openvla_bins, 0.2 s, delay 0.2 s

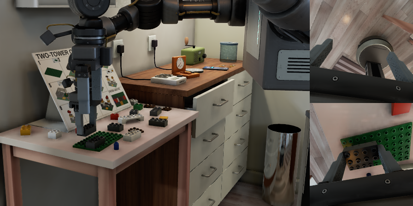R -215 77 1297, -1 97 24, 40 -22 89, 62. L -135 -5 868, -1 97 24, 7 -24 97, 110. Base. Camera 441, 1 -97 -24

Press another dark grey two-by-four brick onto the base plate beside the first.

128 133 128 128 128 128 121 128 128 128 128 128 128 255 128 128 128
